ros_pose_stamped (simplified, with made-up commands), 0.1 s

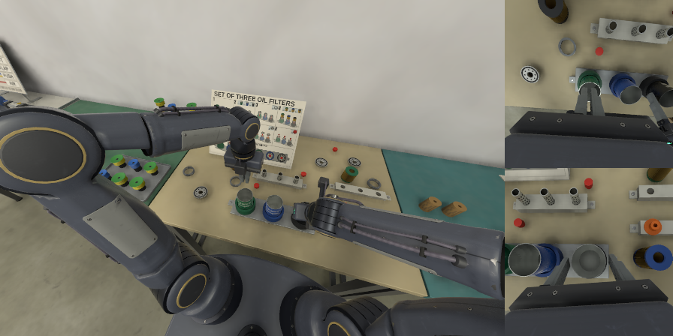R 340 -94 78, 47 4 -88, 9 -100 0, 74. L 372 131 152, 0 0 -100, 0 -100 0, 5. Base. Camera 47 20 621, 62 16 -77, 25 -97 0
right_pose: {position: {x: 0.3400, y: -0.0938, z: 0.0776}, orientation: {x: -0.969, y: -0.046, z: -0.241, w: 0.011}}
right_gripper: {position: 0.0742}
left_pose: {position: {x: 0.3724, y: 0.1311, z: 0.1518}, orientation: {x: 1.000, y: -0.001, z: 0.000, w: 0.001}}
left_gripper: {position: 0.0053}
base: {forward: 0.0000, left: 0.0000, turn_left: 0.000}

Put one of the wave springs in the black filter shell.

right_pose: {position: {x: 0.3442, y: -0.0986, z: 0.1188}, orientation: {x: -0.970, y: -0.046, z: -0.239, w: 0.010}}
left_pose: {position: {x: 0.3721, y: 0.1310, z: 0.1520}, orientation: {x: 1.000, y: -0.001, z: 0.000, w: 0.001}}
left_gripper: {position: 0.0077}
base: {forward: 0.0000, left: 0.0001, turn_left: 0.000}
